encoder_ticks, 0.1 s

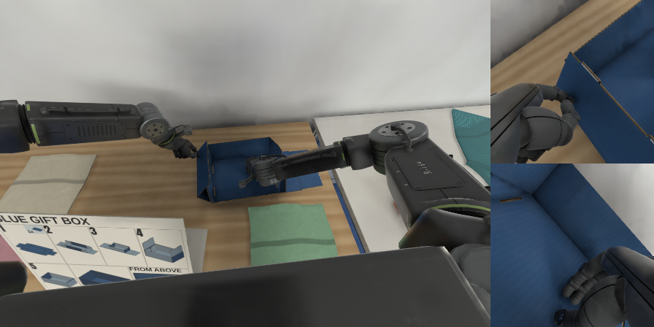R joints 68 31 -113 103 18 -57 93, 470 -65 15, 0 0 -100, 98 22 0, 14, tips 12 26 105, 18 53 105, 4 53 105, -10 53 102, -23 55 92. L joints 96 42 -122 102 88 -49 64, 468 137 129, -50 -20 -84, -86 5 50, 0, tips 27 -66 79, 25 -92 102, 5 -34 54, -8 -31 49, -19 -31 46. Torso joints 771. Base. Head -6 57. Camera 120 -6 648, 54 -5 -84, -10 -99 0
2826,2403,757,3223,2258,1400,3103,14,12,26,105,18,53,105,4,53,105,-10,53,102,-23,55,92,3142,2521,660,3212,3049,1493,2777,0,27,-66,79,25,-92,102,5,-34,54,-8,-31,49,-19,-31,46,771,0,0,2048,1982,2700

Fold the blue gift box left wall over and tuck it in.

2819,2401,756,3213,2249,1403,3106,13,13,28,104,18,53,105,4,53,105,-10,53,102,-23,54,92,3149,2476,665,3224,3001,1485,2862,0,27,-66,80,27,-95,101,5,-34,54,-8,-31,49,-19,-31,46,770,0,0,2048,1983,2700
